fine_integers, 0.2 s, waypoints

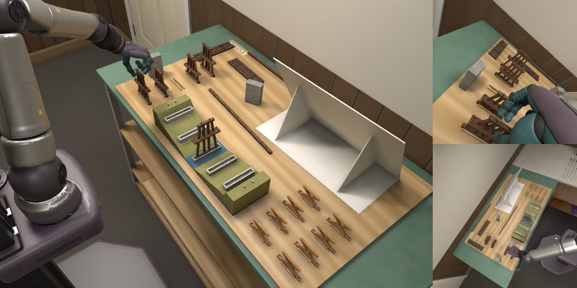R 468 336 130, 0 -1 -100, 100 0 0, 23, tips 15 28 124, 24 66 125, 6 65 126, -10 40 66, -21 39 60. Base. Camera 115 -631 861, 38 55 -74, 82 -58 0
46829,33585,12996,22164,22242,-107,2274,1483,2800,12434,2366,6610,12519,591,6538,12553,-973,3982,6625,-2136,3870,5969,0,0,0

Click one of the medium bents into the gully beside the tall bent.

46870,33613,12974,22168,22240,-97,2002,1483,3097,12434,2266,6463,12518,540,6235,12455,-975,3986,6640,-2137,3893,5980,-4,-1,0
